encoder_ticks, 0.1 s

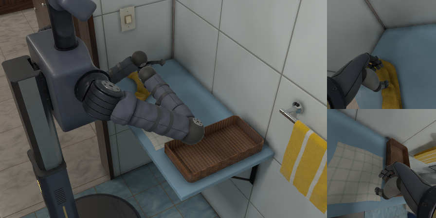R joints 56 23 -81 121 36 -115 110, 398 -60 116, -18 3 -98, 88 -45 -17, 34, tips 15 23 124, 21 71 125, 4 71 125, -12 71 121, -27 74 109. L joints 10 6 -13 112 -26 -102 56, 489 257 67, 0 0 -100, -60 -80 0, 45, tips 15 -17 124, 21 -76 125, 4 -76 125, -13 -77 121, -28 -79 109. Torso joints 787. Base. Camera -235 -1061 1152, 40 65 -65, 85 -53 0
2687,2315,1128,3427,2460,736,3301,34,15,23,124,21,71,125,4,71,125,-12,71,121,-27,74,109,2158,2117,1905,3317,1751,891,2688,45,15,-17,124,21,-76,125,4,-76,125,-13,-77,121,-28,-79,109,787,0,0,2048

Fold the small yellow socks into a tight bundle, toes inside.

2687,2313,1127,3426,2459,736,3301,34,15,22,124,21,71,125,4,71,125,-12,71,121,-27,74,109,2138,2140,1895,3306,1770,915,2720,44,15,-17,124,21,-76,126,4,-76,125,-13,-77,121,-28,-78,109,787,0,0,2048
